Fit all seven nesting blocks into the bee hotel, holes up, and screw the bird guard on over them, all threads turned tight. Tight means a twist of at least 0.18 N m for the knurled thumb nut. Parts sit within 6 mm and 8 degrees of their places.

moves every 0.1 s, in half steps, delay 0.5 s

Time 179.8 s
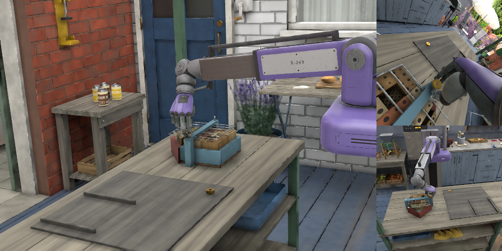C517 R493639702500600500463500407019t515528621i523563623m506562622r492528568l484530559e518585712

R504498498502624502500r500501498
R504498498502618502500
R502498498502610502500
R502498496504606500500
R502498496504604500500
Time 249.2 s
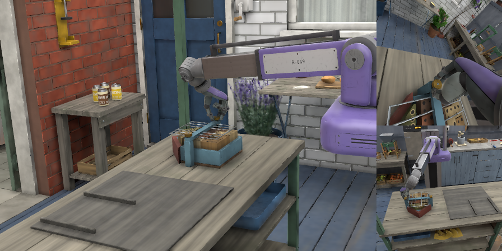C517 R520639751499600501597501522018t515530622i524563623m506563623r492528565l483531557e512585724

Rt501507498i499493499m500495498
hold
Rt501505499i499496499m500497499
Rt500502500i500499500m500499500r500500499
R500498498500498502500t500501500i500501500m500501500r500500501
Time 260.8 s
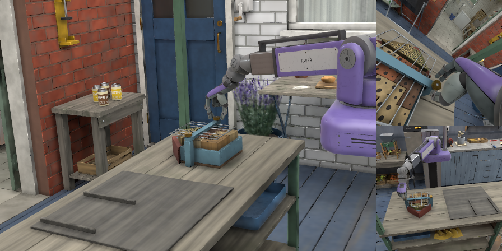C517 R520638751501600501407501538033t515523622i524571623m506572623r491532578l482532570e559584725

R502498500498384498500
R502498500496386498500
R500500500496396498500
R500504498498414498500
R500504498498444500500
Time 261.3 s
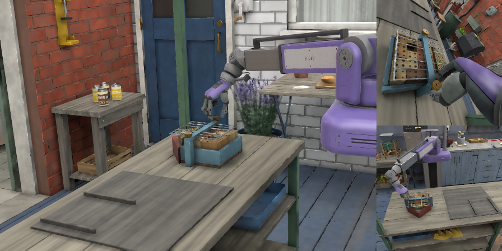C517 R520638751500600501418501443033t515523622i524571623m506572623r491532578l482532570e550584749

R502502498498472500500
hold
hold
R500498498500500498500
hold
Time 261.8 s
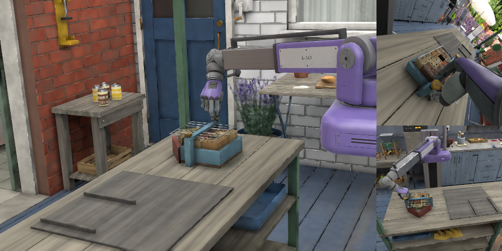C517 R520639751499600501489500401033t515523622i524571623m506572623r491532578l482532570e532585758

hold
Rt500503500i500498500m500498500
Rt500505500i500496500m500495500
Rt500505500i500496500
Rt500505500i500496500m500495500
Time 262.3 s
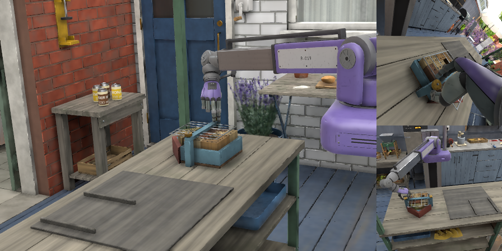C517 R520639751500600500496500400033t515523622i524571623m506572623r491532578l482532570e530586758

Rt500499500i500496500m500495500
Rt500499500i500496500m500495500
Ri500496500m500495500
Rm500500499
R502498500t500506499m500498499r500499499l501500500
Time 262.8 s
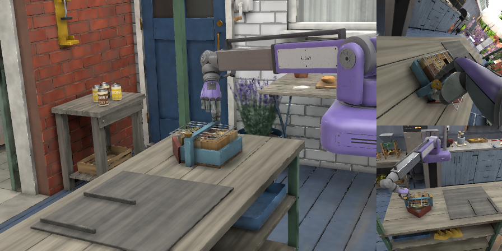C517 R520639751500600500495500400024t515528622i524567623m506567623r491532578l482532570e531586758

Rt501512497i499496499m500496498r500499496l501499497
Rl502499496
Ri499494499m500494498r500499496l502499496
R502498498500506500500r500499496l502500496
R502498498500518500500t501510497r500499496l501499496
R502498500500536500500r500499496l501499496
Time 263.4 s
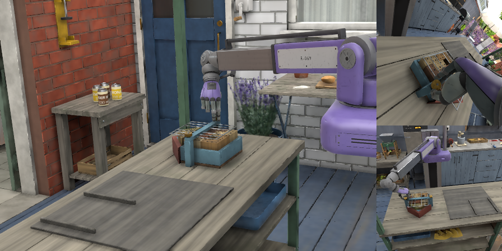C517 R520639751500600500495500400021t515528622i524564623m506563623r491531578l482532570e531586758

R502498500500558500500t502512497m499494498r500499496l501499496
R502498500502582502500t503513496i499494498m499493497r500499496
R502498498502604502500t503514495i499493498m499492497r500499496l500500498
R502498498500618500500r500499496
R502498498500624500500t503514496r500500496l500501499
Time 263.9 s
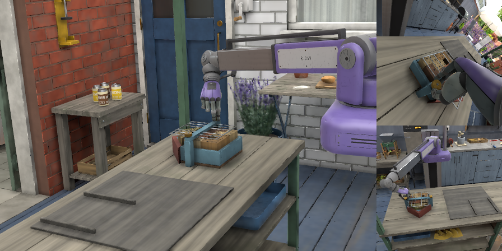C517 R520639751500600500488500401019t514528622i524563623m507562623r492530572l483530563e534586758

R502498498502622502500
R502498498502622502500
R502498498502624502500r500500497l500501499
R502498496502624500500
R502498496502622500500
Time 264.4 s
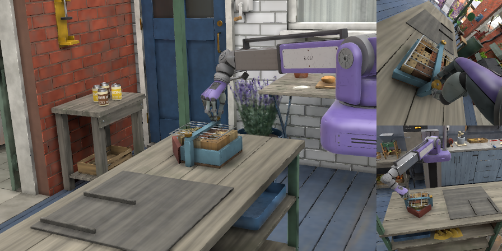C517 R520639751501600499420500440018t514529622i524563623m506562622r492528567l483530558e553585747

R502498496502616500500
R500498496504612500500
R500498496504608500500
R498498496502608500500
R498498498502612498500
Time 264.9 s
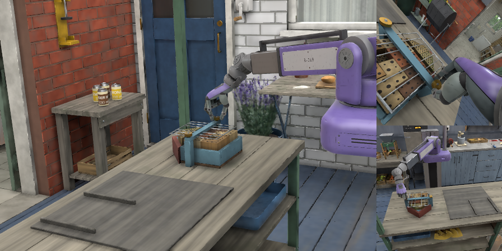C517 R520640752501600499408501539018t514529622i524563623m506562623r492528565l483531556e558585721

R498498498502618498500t504512496i498491498r500500498l501500501
R498498498502622498500
R498498498502624498500
R498498500500624498500
R498498500500624498500
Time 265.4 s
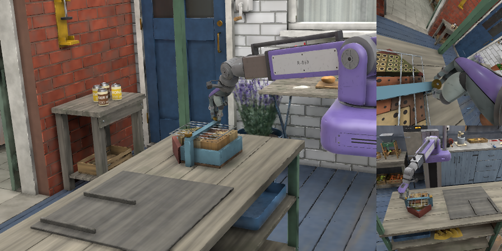C517 R520640752499600499478501598018t514530622i524564623m505562623r492528564l483531556e543585706

R498498500498624498500
R498498500498622498500
R498498500498610498500
R500498500498590498500
R500496500498558498500
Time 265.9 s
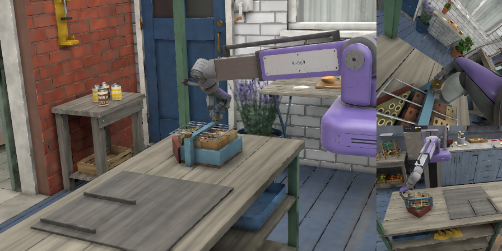C517 R520640751499600500573501568018t515530622i524564623m505562623r492528564l483531556e518585714

R500496500498528500500
hold
hold
R500498500500498500500t503511496m500493497
R500498500500496500500t501505499i499496499m500497499r500500499
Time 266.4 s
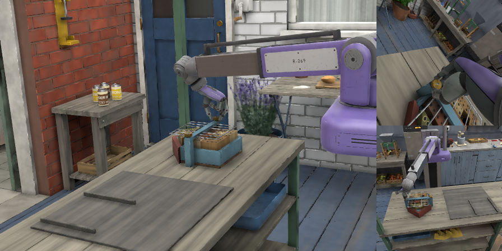C517 R520640751500600500599500484018t515530622i524564623m506562623r492528564l483531556e509586734

R500494500500494500500t500499500i500501500m500501500r500501500l499500500
R500490500500488500500r499500500l500500499
R500490500500468500500r500500499l501500500
R502494500500446500500t500499500i500501500m500500499r500499500l501500500
R502498498500418500500t500498500i500502500m500501500
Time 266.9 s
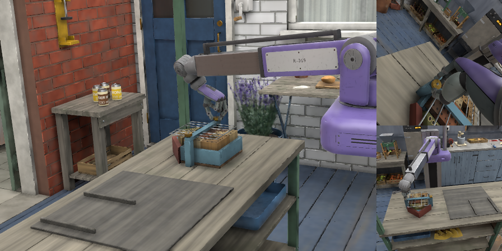C517 R520640751500600500598500478018t515529622i524564623m506562623r492528564l483531556e509586735

R502498498502396500500t500494500i500505500m500506500r500500502l500500502
R500498498502384500500t500496500i500505500m500508500r500500504l500500505
R502498500502380500500m501506500r499502508l499500510
R502498500500380500500m501502500l500499508
R502498498500380502500r500501504l500501507
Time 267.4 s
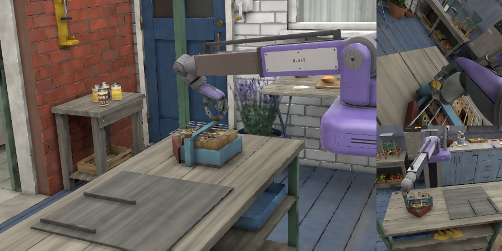C517 R520638751500600499600500506022t515528622i524566623m505564623r492528564l483531556e510585726

R502498498502382502500r500501503l500502504
R502498498502380502500r500501503l500502504
R502498498502384502500r500501503
R502498500500388504500
R502496500500392504500l500500502
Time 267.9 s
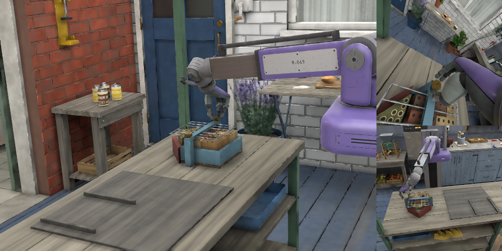C517 R520638752501600499550500587033t515524622i524571623m506572623r491530573l482531565e529584708

R502496502500392504500
R502498502500400504500
R500504502500412504500l500500501
R500504500500440502500
R500502500498468502500
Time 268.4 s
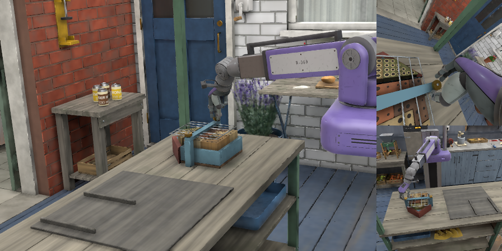C517 R520639751501600500455501589033t515523622i524571623m506572623r492531578l482532569e552584710

hold
hold
Ri500499500
R500498498500500500500t500504500i500495500m500496500
Rt500505500i500494500m500495500
